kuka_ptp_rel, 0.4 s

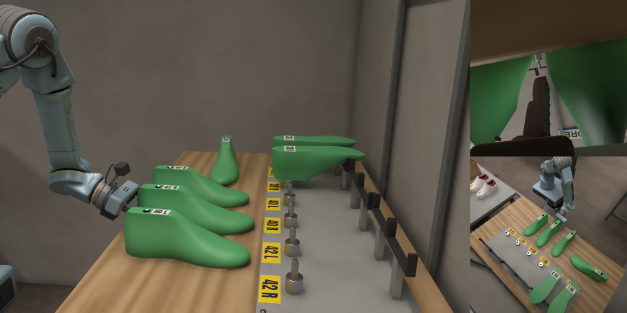R joints -56 46 14 123 -130 83 -40, 399 376 34, 90 -5 -44, 6 100 0, 72. Torso joints 478. Base. Camera 688 -452 433, -10 95 -29, 99 10 0

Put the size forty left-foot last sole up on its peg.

PTP_REL {A1 0.70, A2 1.81, A3 -0.88, A4 -1.13, A5 -1.51, A6 -0.63, A7 0.94}
